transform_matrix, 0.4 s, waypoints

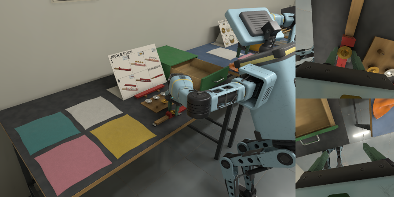R 394 -285 229, 0 0 -100, 0 -100 0, 110. L 383 429 25, 1 0 -100, 100 5 1, 42. Base. Camera -328 1261 749, 64 -57 -51, -65 -76 3
right matrix: 1.000 0.000 0.001 0.394 0.000 -1.000 0.000 -0.285 0.001 0.000 -1.000 0.229; gripper: 0.110
left matrix: -0.053 0.999 0.005 0.383 0.999 0.053 0.001 0.429 0.000 0.005 -1.000 0.025; gripper: 0.042
base: 0.000 0.000 0.000

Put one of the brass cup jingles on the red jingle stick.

left matrix: -0.053 0.999 0.007 0.383 0.999 0.053 -0.001 0.429 -0.002 0.007 -1.000 0.022; gripper: 0.038
